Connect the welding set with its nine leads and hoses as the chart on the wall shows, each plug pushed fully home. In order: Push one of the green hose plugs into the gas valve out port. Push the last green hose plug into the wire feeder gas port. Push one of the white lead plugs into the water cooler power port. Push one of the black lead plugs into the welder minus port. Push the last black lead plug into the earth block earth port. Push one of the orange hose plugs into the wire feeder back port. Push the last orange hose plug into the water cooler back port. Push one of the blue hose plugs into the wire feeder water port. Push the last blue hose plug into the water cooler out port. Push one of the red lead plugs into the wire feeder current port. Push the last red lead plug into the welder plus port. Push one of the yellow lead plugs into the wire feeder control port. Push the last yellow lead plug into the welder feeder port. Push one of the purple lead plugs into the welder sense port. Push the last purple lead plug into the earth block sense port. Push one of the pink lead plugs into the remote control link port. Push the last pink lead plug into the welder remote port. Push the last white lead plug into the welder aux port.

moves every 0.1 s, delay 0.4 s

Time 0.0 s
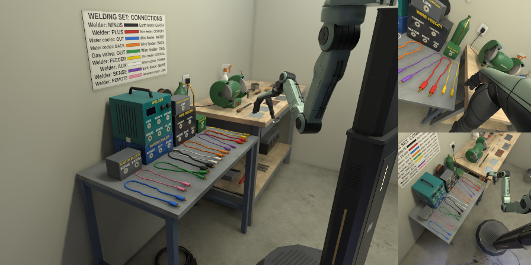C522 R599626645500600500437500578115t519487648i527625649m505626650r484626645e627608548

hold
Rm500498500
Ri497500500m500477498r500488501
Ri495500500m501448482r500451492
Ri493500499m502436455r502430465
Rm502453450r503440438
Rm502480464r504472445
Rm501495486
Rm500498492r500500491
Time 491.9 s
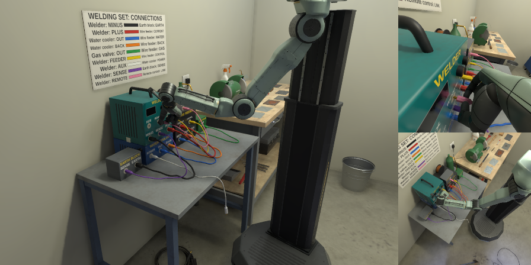C522 R453622586457588519556510582001t521541627i524568630m508554576r486551567e548586545

hold
hold
hold
hold
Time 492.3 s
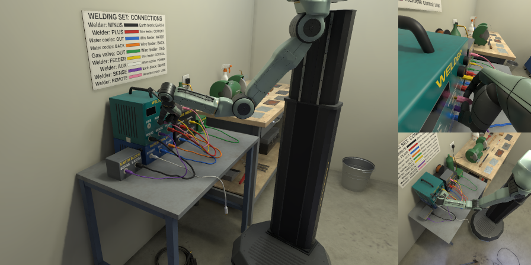C522 R452621586456588519556510582001t520541627i524568630m508554576r486551567e547586545

hold
R499500500
R498499500
R496499501500499499500
R493499502
R490499503
R489498502
R489498501
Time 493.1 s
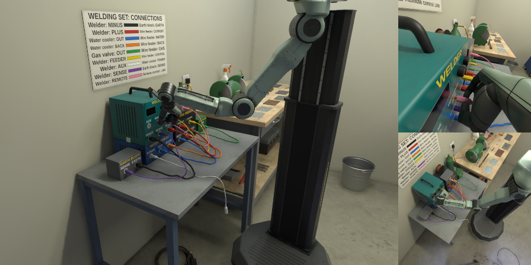C522 R452621586457588519556510582001t520541627i524569630m508554576r486551567e547586545

R489498500
hold
R492499500
R492499501
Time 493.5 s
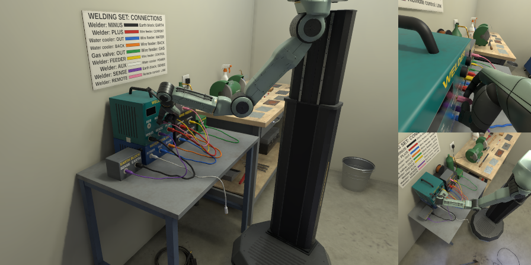C522 R451621587457588519556510582001t520542627i524569630m508554576r486551567e545584545

R493500502
R494500503
R497500502
R499500501
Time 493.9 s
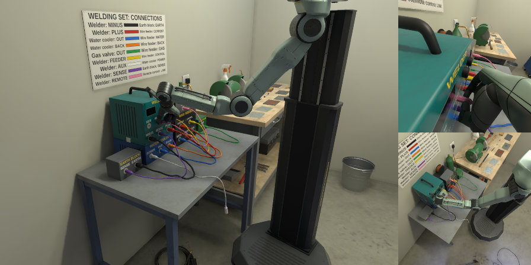C522 R450621587457588519557510582001t520542627i524569630m508554576r486551567e545584545

R499500500
hold
hold
hold
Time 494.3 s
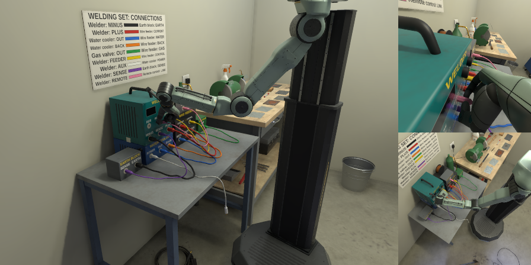C522 R450621587457588519556510582001t520542627i524569630m508554576r486551567e546585545

hold
R499500500
R500500500
R501499499
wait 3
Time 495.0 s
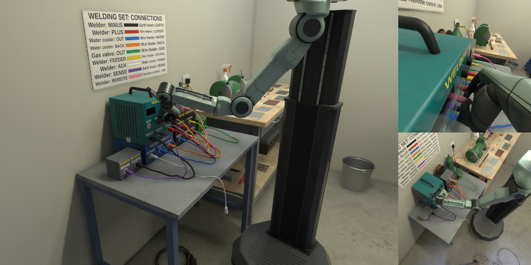C522 R451621587457588519556510582001t521542627i524569630m508554576r486551567e546585545

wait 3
Rt502512495i502488494
Rt500499500i500499500
R501500499i500501500
R501500499
Rt500500499i500500499
Rt500499499i500500499
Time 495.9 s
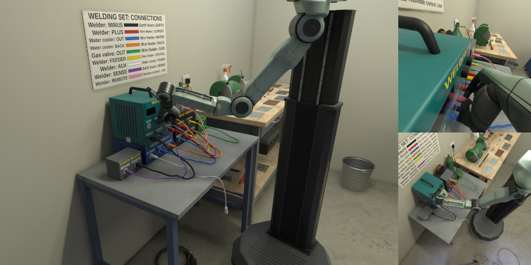C522 R451621587457588518556510582002t521541628i524569631m508554576r486551567e546585545

Rt500495500i499504499m500500501r500500501
Rt501491501i499510499m500499506r500498506
Rt501493501m500500507r500497508
Rt501498501i499505500m500500507r500497508
R501499500t501502501i500500501m500500506r500499506
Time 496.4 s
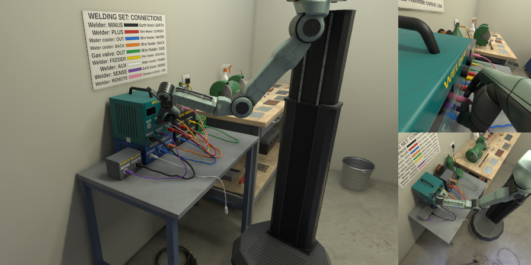C522 R451621587457588518556510582005t521539627i524571631m508554576r486551567e546585545

R503496499m500499505r500500504
R506490496t500501500m500499504
R508484492m500499503
R513483487500498499500r500500501
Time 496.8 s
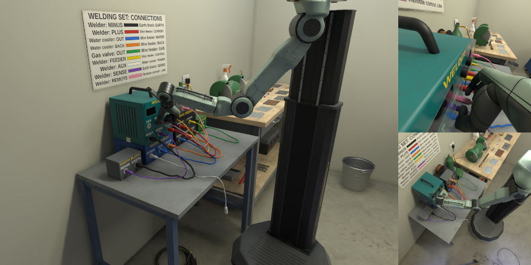C522 R451621587457588518556510582016t522532629i523580630m508554584r487548576e546585545

R518486481499495498500
R524495477499489497500
R530506474500483496500
R534514473501479494500
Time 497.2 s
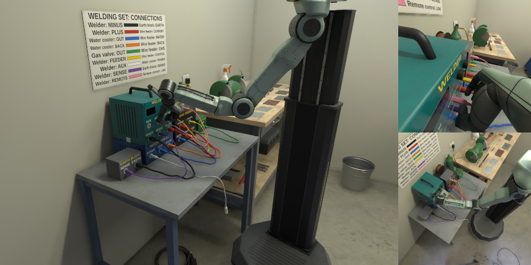C522 R454616584457588518555510583013t522533629i523579631m508552589r487548579e548587543

R535519474501475493500
R534518476501473493500
R532513478502472493500
R529508480502472493500
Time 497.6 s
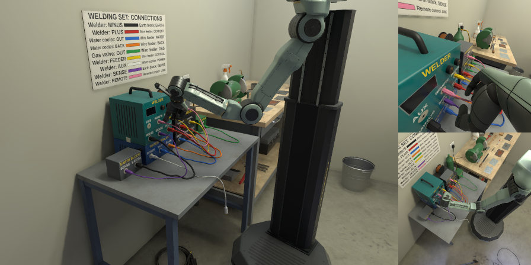C522 R465616573459591509538508592013t522533629i523579631m508552590r487548580e563595540

R528506480503472493500
R526505481503474494500
R523505484503478495500
R517504488502483497500
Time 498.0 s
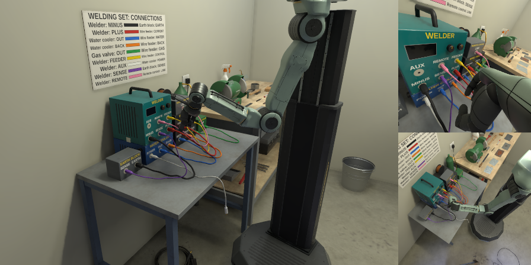C522 R480622562468595496499503600013t522533629i523579631m508552590r487548580e583603540

R511503491502488498500
R506501495501493499500
hold
R501500500
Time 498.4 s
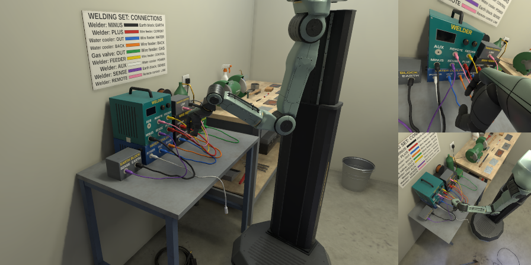C522 R491624553479597491463500593013t522533629i523579631m508552590r487548580e597605541

hold
hold
hold
R499502500
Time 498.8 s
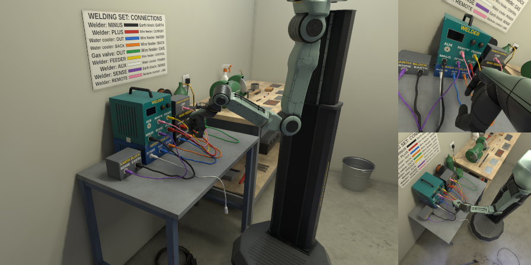C522 R493625551481598491455500589013t522533629i523579631m508552590r487548580e600605541

R499508500e499508500
R500516500e499517500
R501523500e500522500
R500526500e501522500
R500526500e501521500
R500521500e500520500
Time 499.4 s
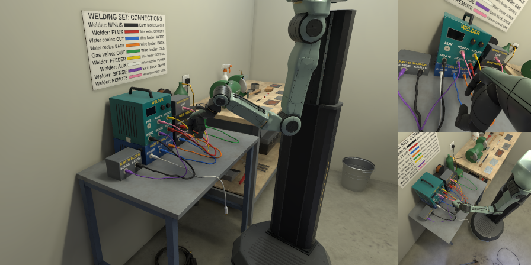C522 R493628551481598491455500589013t522533629i523579631m508552590r487548580e600609541

R500519500e499520500
R500519500e499521500
R500515500e497521500
R500507500e497513499
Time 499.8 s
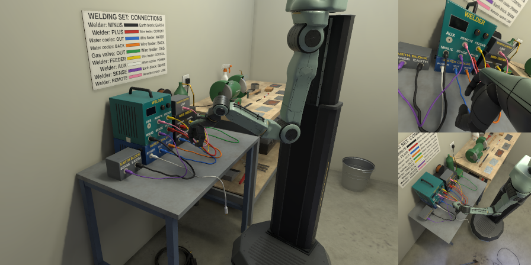C522 R493639551481598491455500589013t522533629i523579631m508552590r487548580e600618542

hold
hold
hold
hold
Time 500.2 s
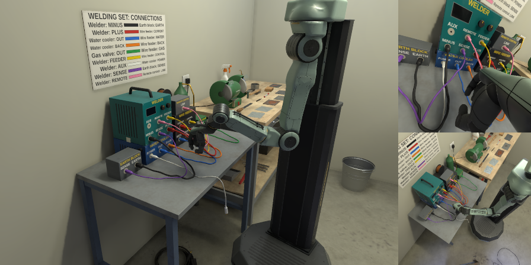C522 R493646551481598491455500589013t522533629i523579631m508552590r487548580e600626541

R503501498501498497500t500498500i499502500
R507502495503495494500
R512503492507490491500i500502500
R518504489510487488500
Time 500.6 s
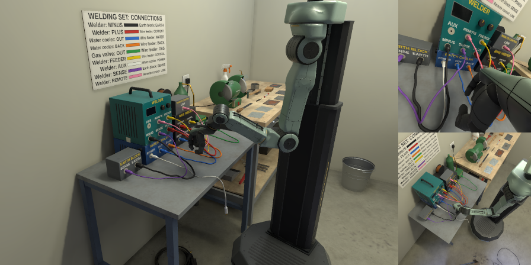C522 R493646551481598491455500589013t522533629i523579631m508552590r487548580e600626541

R522506485512484485500
R524507483514481483500
R525507482516480483500
R526507482517481484500
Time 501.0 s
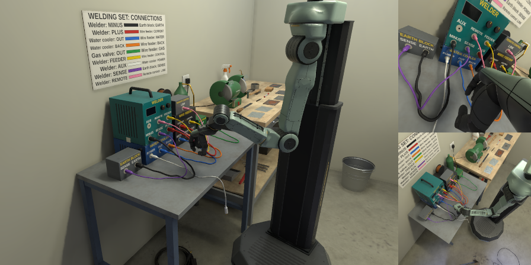C522 R499647548495600498443499582016t522532629i523582631m508552590r487548580e600626541

R526508483518481486500
R526508482519480487500
R526507482520481489500
R526508482520481491500
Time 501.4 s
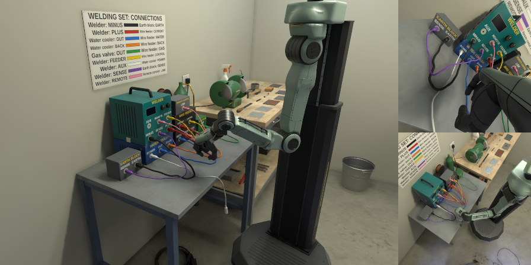C522 R511650541517596524422499562016t522531629i523582631m508552590r487548580e602626540

R527509482521481492500
R526510483521481493500
R523515486519484495500
R519523490515487497500
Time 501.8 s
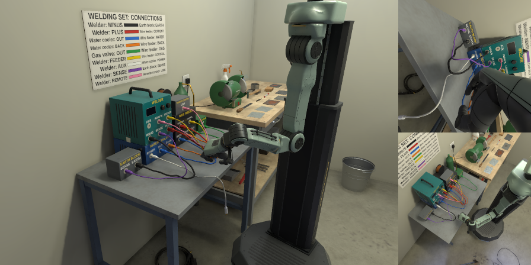C522 R522653534520580557406498535016t522531629i523582631m508552590r487548580e608627543

R513534494510491498500
R508544499505495498500
R504550502502498499500
R501553503
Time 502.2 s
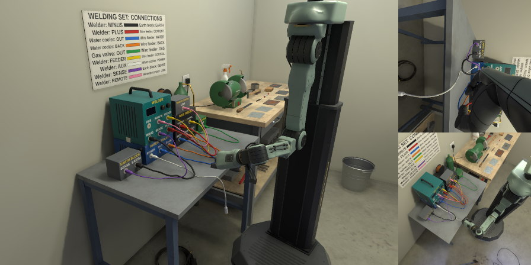C522 R532658529508557582401499510016t522531629i523582631m508552590r487548580e612626548

R500552503
R500550504
R501546504
R501543504
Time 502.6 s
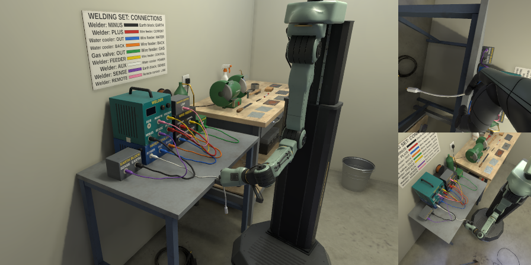C522 R534679529505552585400500505016t522531629i523582631m508552590r487548580e612626548

R501540503
R500537502
R500533502
R500527502
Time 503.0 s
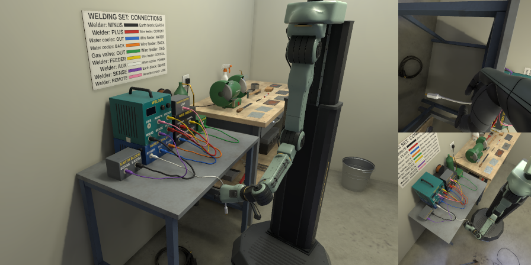C522 R534700531505552585400500506016t522531629i523582631m508552590r487548580e608627543

R500519502
R500512501
R500506500
hold
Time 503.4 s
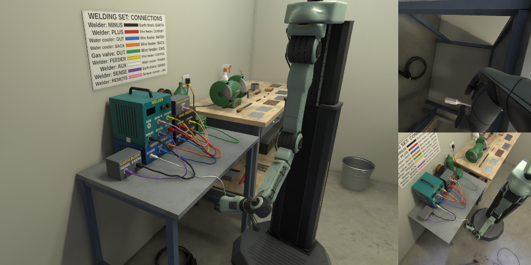C522 R534715532505552585400500505016t522531629i523582631m508552590r487548580e603626536

hold
hold
hold
R501501501501497499500
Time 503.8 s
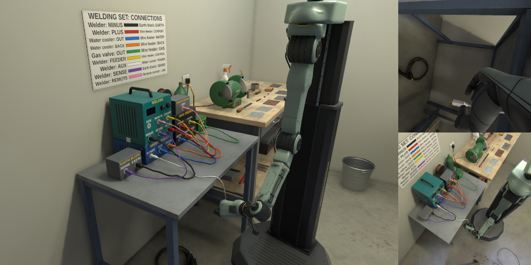C522 R534718532505553585400500505016t522531629i523582631m508552590r487548580e601626534

R501502503503493497500
R501504505505487496500
R501506507507483495500
R500506510507483496500
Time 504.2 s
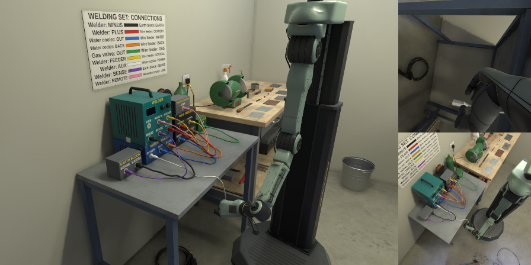C522 R534718532503552585400501503016t522531629i523582631m508552590r487548580e602626535

R499505511506486497500
R498503511503491498500
R498501511501496499500
R498500509
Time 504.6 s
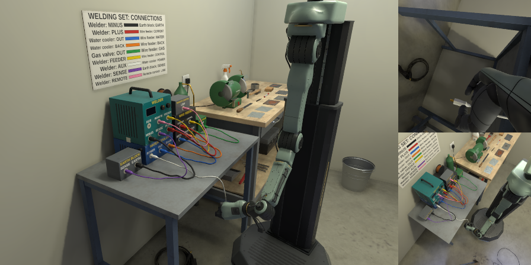C522 R533720535487544589402509482016t522531629i523582631m508552590r487548580e606627540

R498500505500499500500
hold
R500500501
hold
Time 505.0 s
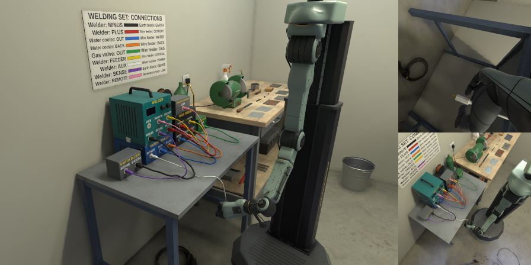C522 R532721540481542589404512474016t522531629i523582631m508552590r487548580e609627544

hold
hold
Rt500504500i500496500
Rt500505500i500495500
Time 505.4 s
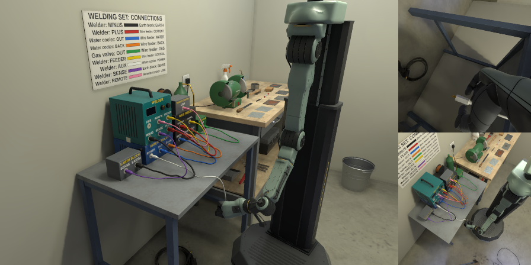C522 R532721541480542589404512473016t522531629i523582631m508552590r487548580e609627545

Ri500495500
Ri501494500
Ri501494500
Rt500501500i501494500
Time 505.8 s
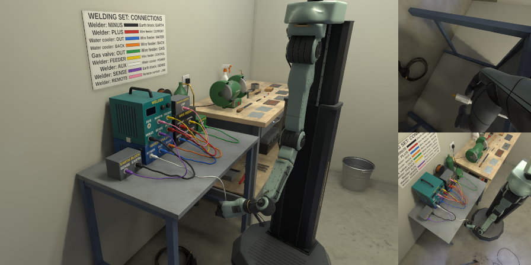C522 R532721541480542589404512473012t522534629i523579631m508552590r487548580e609627545

Rt500502500i500494500
Rt500503500i500494500
Rt500499499i500499499
Rt501508496i502492495m500500498r500500498
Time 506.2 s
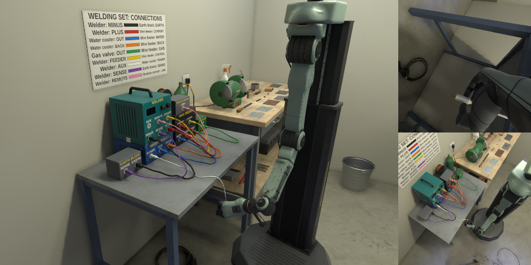C522 R532721541480542589404512473006t522537629i524572631m508552590r487548580e609627545

Rt502517491i503484489m500499496r500500496
Rt503524488i504479486
R500498500t503522489m500500496r500500496
R500495500t504523489i500479487m500500496r500500497
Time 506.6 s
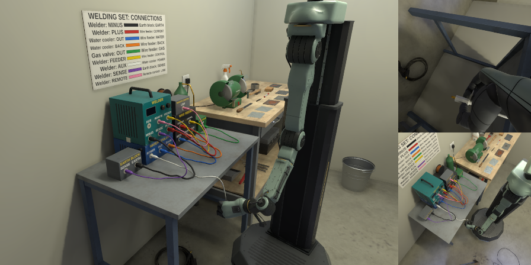C522 R532721541480542589404512473004t522537628i524569631m508552589r487548579e609627545

R500492500t506522489m500500496r500500497
R500488500m500500496r500501497
R500487500t506523488i504479486m500500496r500501497
R500490500
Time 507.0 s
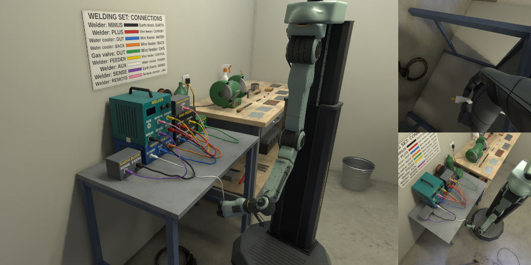C522 R532720541480542589404512473000t520540627i526567630m508552584r487548574e610626546

R500494500m500501497r500501497
hold
hold
Rt506523487m500501498r500502499
